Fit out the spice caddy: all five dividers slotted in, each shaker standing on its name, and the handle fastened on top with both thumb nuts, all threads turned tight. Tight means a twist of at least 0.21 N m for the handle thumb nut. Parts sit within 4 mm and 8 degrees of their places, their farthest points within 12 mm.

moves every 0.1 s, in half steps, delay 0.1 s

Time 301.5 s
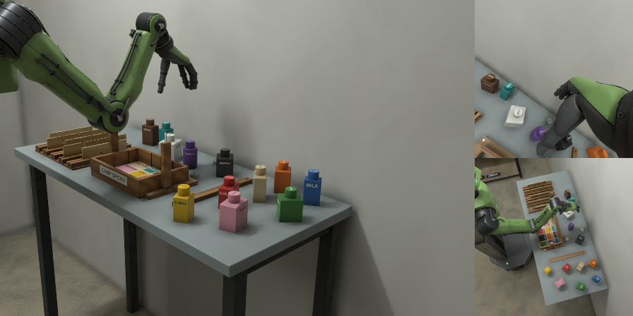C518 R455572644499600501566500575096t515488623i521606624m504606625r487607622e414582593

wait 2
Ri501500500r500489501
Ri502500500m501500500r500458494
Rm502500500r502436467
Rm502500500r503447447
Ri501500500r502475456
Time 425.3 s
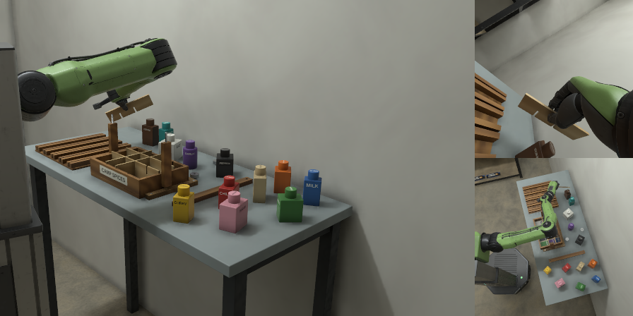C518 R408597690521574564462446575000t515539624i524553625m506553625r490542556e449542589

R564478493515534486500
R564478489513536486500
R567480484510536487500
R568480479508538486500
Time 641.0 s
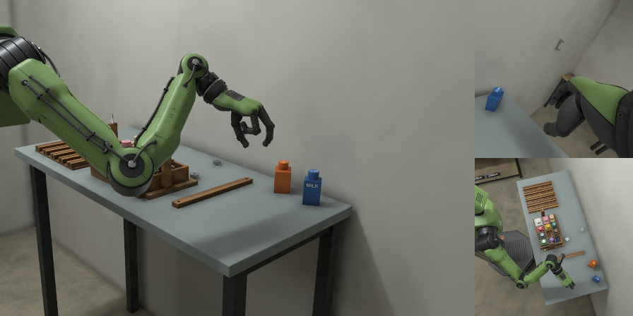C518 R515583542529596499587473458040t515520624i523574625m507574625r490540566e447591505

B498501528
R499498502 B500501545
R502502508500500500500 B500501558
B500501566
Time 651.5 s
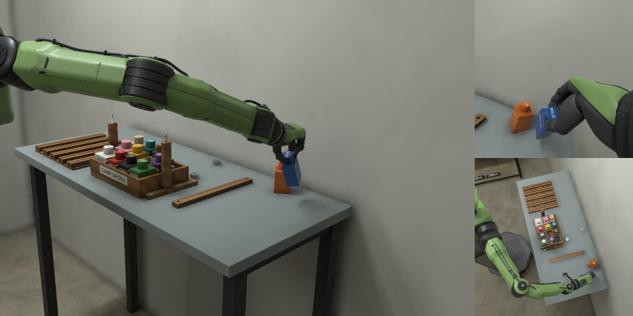C518 R538599569516587547569456558023t515526624i524564625m507564626r490543556e458542495

hold
R501502503
hold
hold
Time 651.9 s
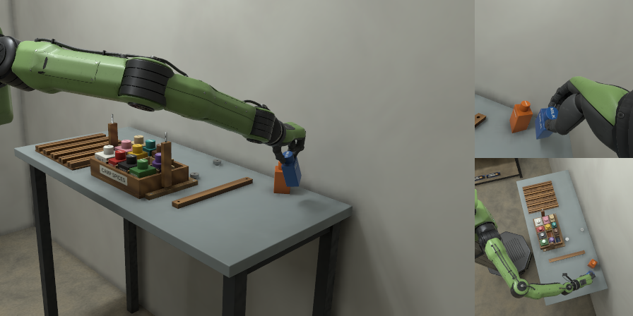C518 R538600568516587546569456558023t515526624i524564625m507564626r490543556e458542495

hold
R500492500e500494500
R500482500e500484500
R500476500e500476500
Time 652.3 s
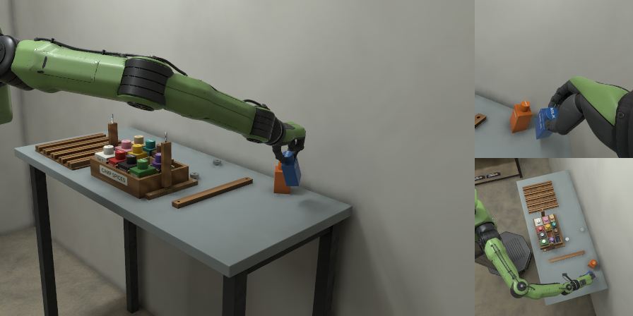C518 R538599568516587547569456558023t515526624i524564625m507564626r490543556e458542494

R497480501e500482500
hold
hold
hold
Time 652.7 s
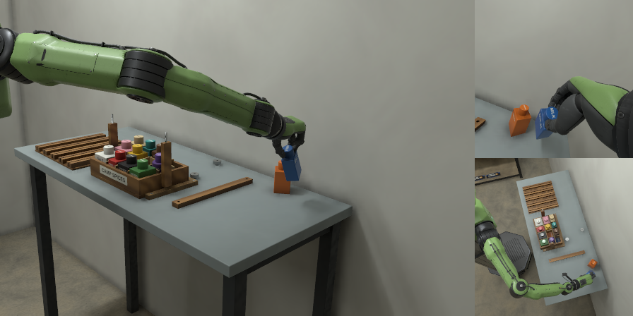C518 R538596568516587547569456558023t515526624i524564625m507564626r490543556e458538494

hold
hold
R494496503499496502500
R488492509496490502500
R479488516494482503500
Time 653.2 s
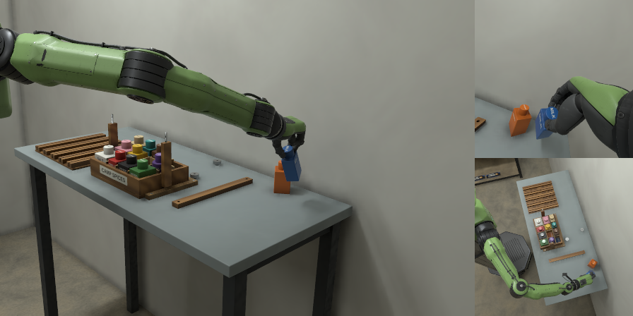C518 R538595568515587547568457559023t515526624i524564625m507564626r490543556e458538495

R469486521493478505500
R461482528492472507500
R453478533490468508500
R446476538490466508500
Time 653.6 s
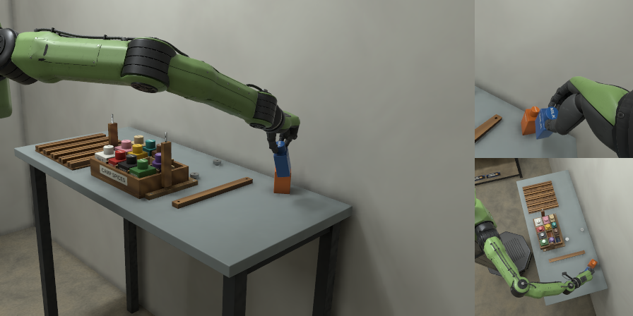C518 R532593572506590544560462570023t515526624i524564625m507564626r490543556e459532498

R441476542490466508500
R435476543489464507500
R432476546490464506500
R426476547490464506500
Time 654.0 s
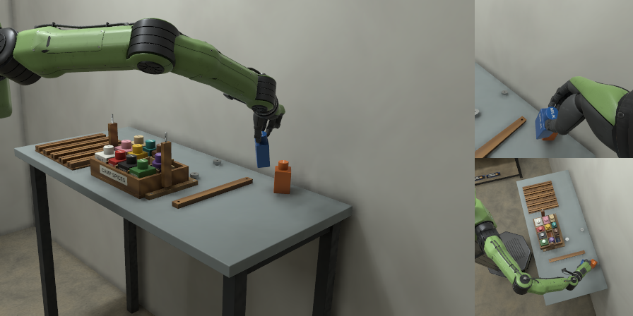C518 R520588580491593536542471586023t515526624i524564625m507564626r490543556e461524504

R422476547490464506500
R416476548490464506500
R412478548488466505500
R408478546488466505500
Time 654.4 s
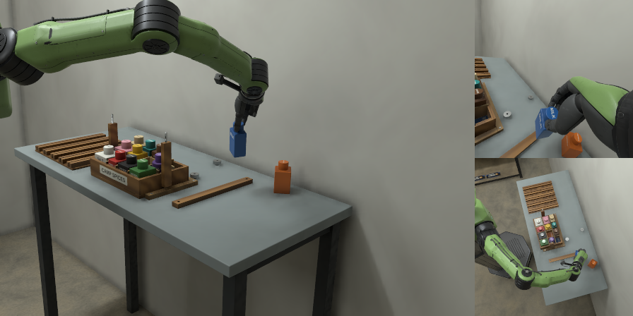C518 R503584589480595525520479596023t515526624i524564625m507564626r490543556e461515511

R405478544489466503500
R400480541490466501500
R398484536489468498500
R399488531490470497500
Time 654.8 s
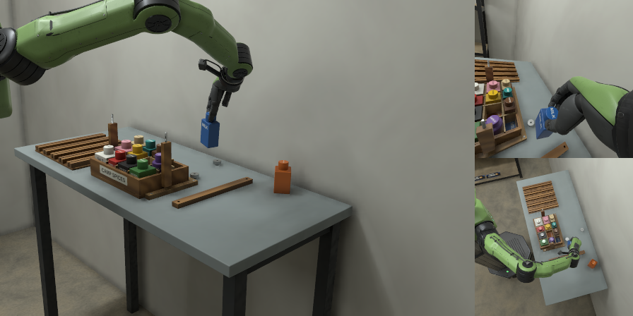C518 R484580598474596511497487599023t515526624i524564625m507564626r490543556e459505519

R402494526489472496500
R414504517491478495500
R432516509494484494500t502512497m500494497
R460526505497492494500
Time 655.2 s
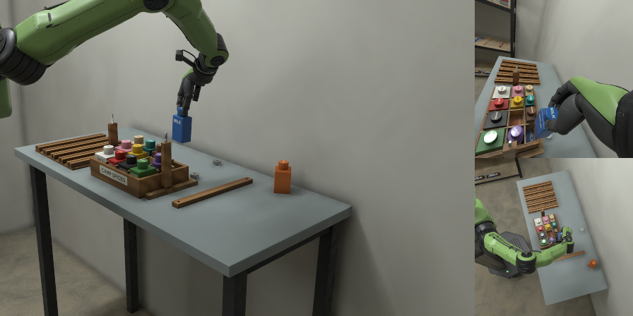C518 R464579603476597499477496597023t515526624i524564625m507564626r490543556e456495527

R484528500
R497520498499500497500
hold
hold
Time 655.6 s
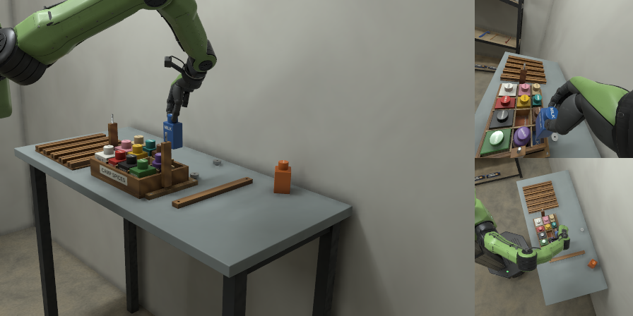C518 R459584604479598496473498596023t516526624i524564625m507564625r490543556e455495530

hold
hold
R500502500
R500514500e500516500
R499530502e500532500
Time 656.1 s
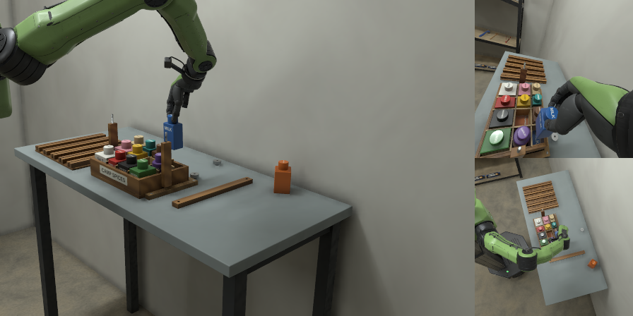C518 R459584604480598496473498596023t516526624i524564625m507564625r490543556e455495530

R499546502e500546500
R499554502e502550501
R500556500e502552501
R500554500e503550499
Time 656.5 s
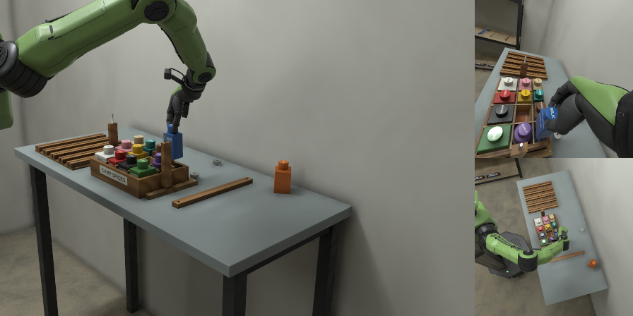C518 R459593604480598496474498596023t516526624i524564625m507564625r490543556e456503530

R499548502e500548500
R499546502e500546500
R499544502t500513497m500495498e500546500
R499538502e498544499
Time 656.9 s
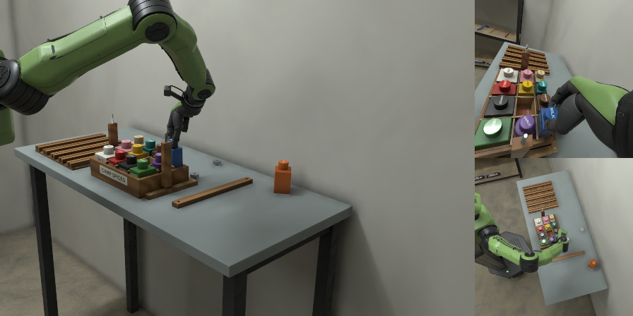C518 R459604603480598496474498596023t516526624i524564625m507564625r490543556e456513530

R501524503e498532499
hold
R500500500
hold
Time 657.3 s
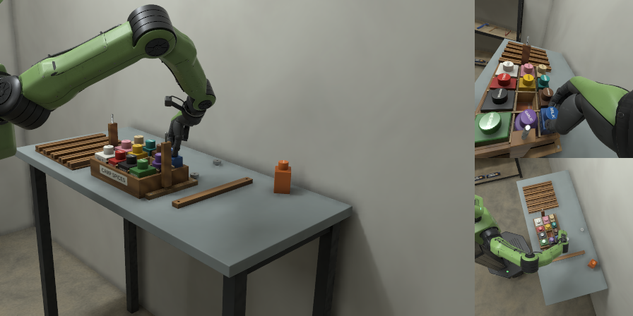C518 R459609604480598496474498596023t516526624i524564625m507564625r490543556e455520530

hold
hold
Rt500507498i499496499m500497499
R500498500t500501500i500499500m500499500
R500496500t500499500i500501500m500501500
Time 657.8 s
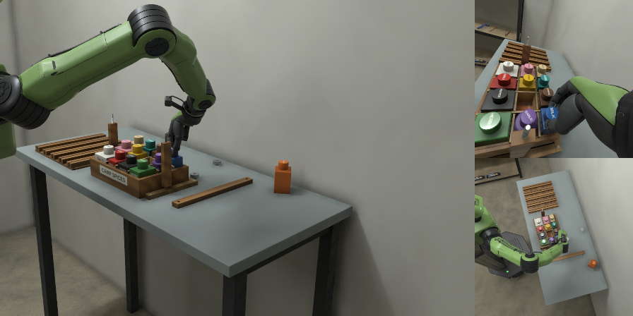C518 R459609604480598496473498596023t516526624i524564625m507564625r490543556e455520530

R500494500t500498500i500503500m500503500
R498492499501500503500t500497500i500504500m500504500
R498486499501498503500t500495500i500507500m500507500r500499502
R500476500501498503500t500496500r500499505
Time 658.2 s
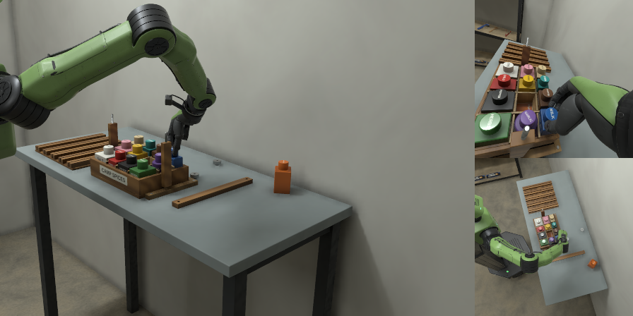C518 R459608604479598496473498596029t515524624i524567625m507567625r490543556e455520530

R502468501500498504500t500498500r500497507
R500464500500498504500m499502500r500498507
R500464500500496504500r500499505
R500472500r500500503
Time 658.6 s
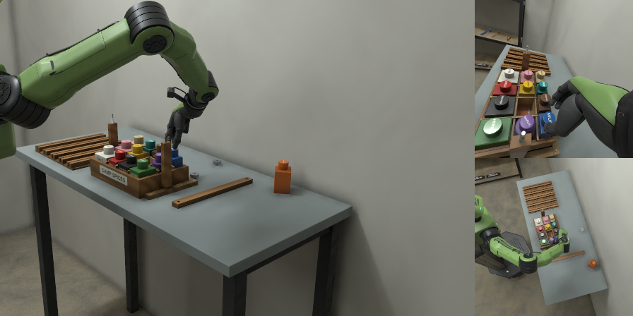C518 R459602604476597496472497596038t515520624i524573625m507573625r490540562e454518528

R500482500r500500502
hold
hold
hold
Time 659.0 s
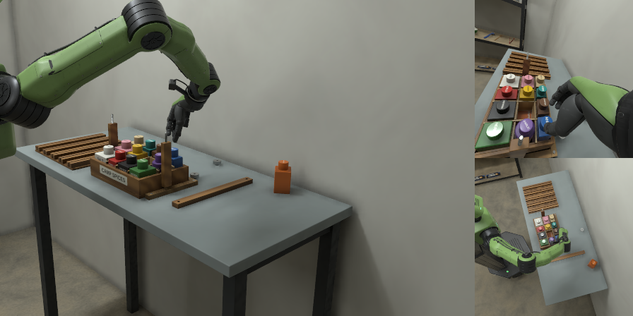C518 R459598604475597496471497596038t515520624i524573625m506573625r490540566e453516528

hold
R502486501499500502500
R509470501499502502500
R529458503501508503500
R552460502503514502500
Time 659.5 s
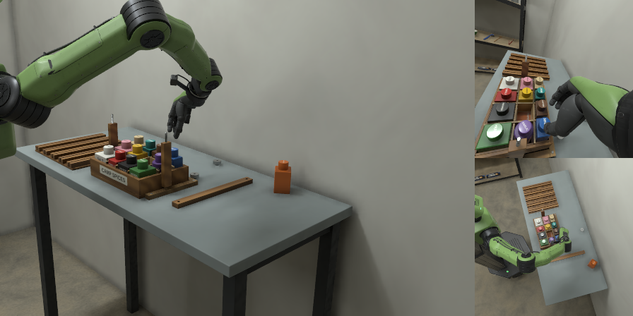C518 R460594604474597496472497596038t515520624i524573625m506573625r490540566e453516528

R580468502504524500500
R597480501504532498500
R604490500504536498500e512520500
R605496499503536495500i500501500
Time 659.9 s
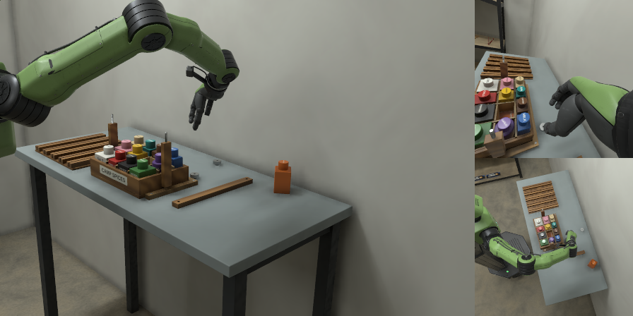C518 R477588604474597503490494599038t515520624i524573625m506573625r490540566e454517526

R603502495503538495500
R604498493502538492500
R597506489502538492500
R595506488503538490500t500499500m500501500
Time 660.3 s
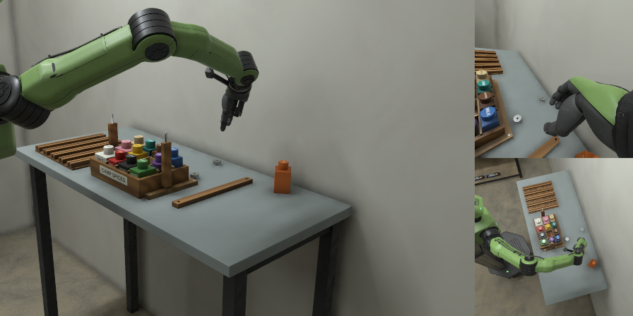C518 R498588603480597512516492598039t515520624i524574625m506573625r490540566e456522526

R591508486503536490500
R590508485502536489500
R587510486502536489500
R582514486502538489500
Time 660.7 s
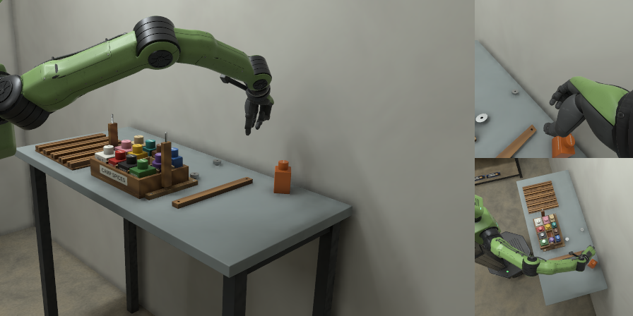C518 R517590600490598518540488591040t515519624i524574625m506574626r490540566e458526528

R579520484502538489500
R575526483500536488500
R561538487498530487500
R544546491497526489500
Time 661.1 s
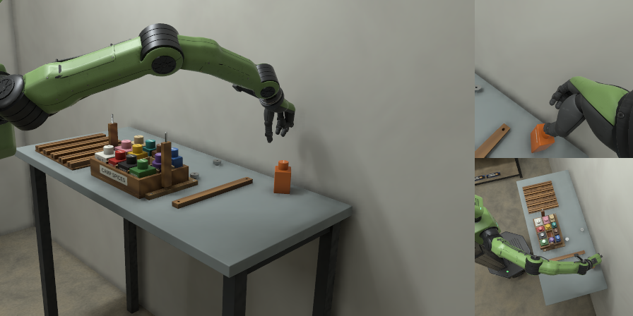C518 R534594596502598519561484577040t515519624i524574625m506574626r490540566e460530531

R524546495498518492500
R510538499497510494500
R500522500
hold
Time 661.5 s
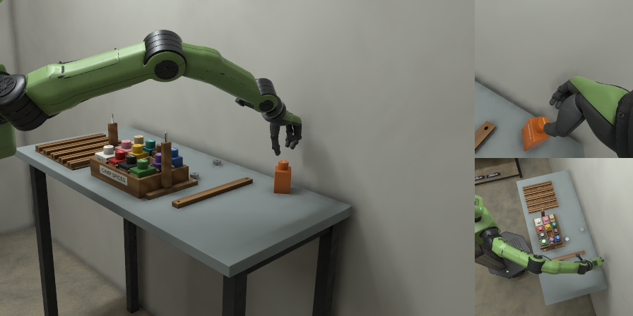C518 R539603595509598517568482571040t515519624i524574625m506574626r490540566e461533534

hold
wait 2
R501514503498502499500
R501530503497504498500
R499540502495506497500
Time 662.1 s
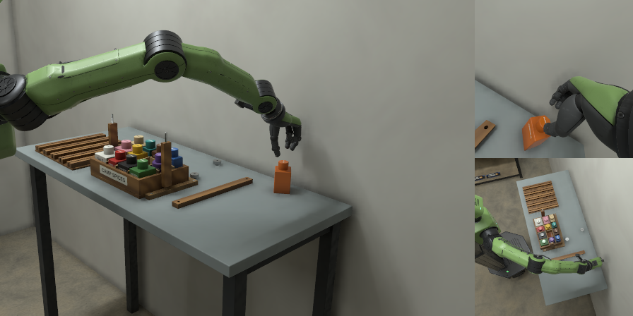C518 R539604596509598517569482570040t515519624i524574625m506574626r490540566e461534534

R499540502495506497500
R500534500495504497500
R500526500497504498500
hold
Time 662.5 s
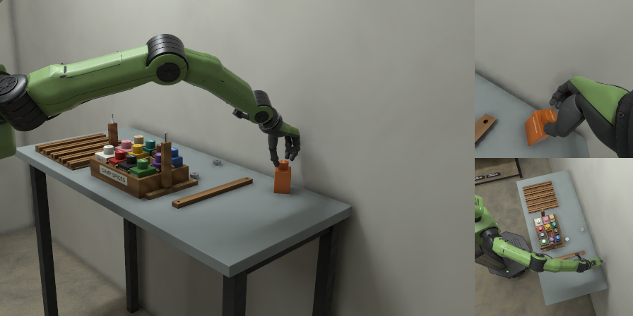C518 R539612596512599512571483568040t515519624i524574625m506574626r490540566e462536537

R499504502
hold
Rt500505500i500495500m500495500
hold
Rt500505500i500495500m500495500
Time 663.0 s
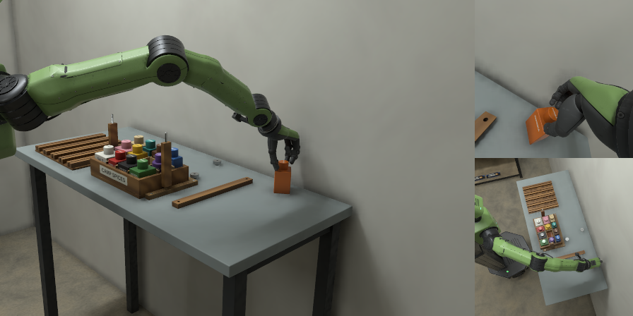C518 R539614596512599512572483568039t515520624i524573626m506574626r490540566e462537538

Rt500504500i500494500m500494500
Rt500504500i500495500m500495500
Rt500504500i500494500m500494500
R500500500t500499500i500494500m500499500
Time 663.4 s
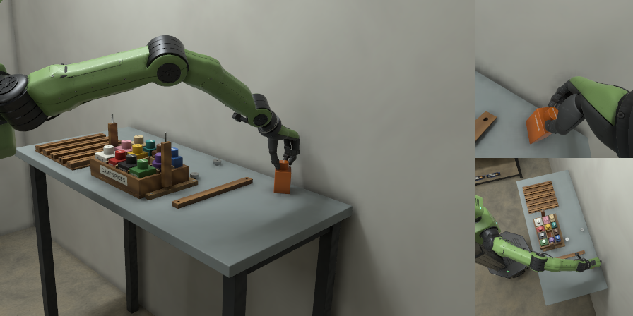C518 R538614596512599512572483568026t515525624i524566626m506567626r490540566e462537538

Rt500503499i500498499m500498499
Rt500508498i499498499m500496498r500500499
Rt501513497i499498498m500495498r500500497
Rt501510498i499497499m500496498
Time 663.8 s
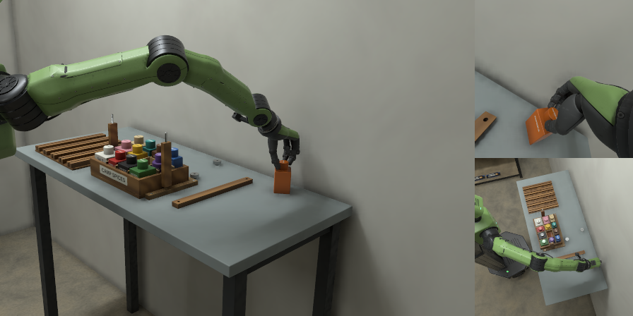C518 R539614596512599512572483568025t515525624i524564625m506565626r490540566e462537538

Rr500500497
Ri499496499m500495498r500500497
hold
Rr500500497
R500492500i500495499r500500497
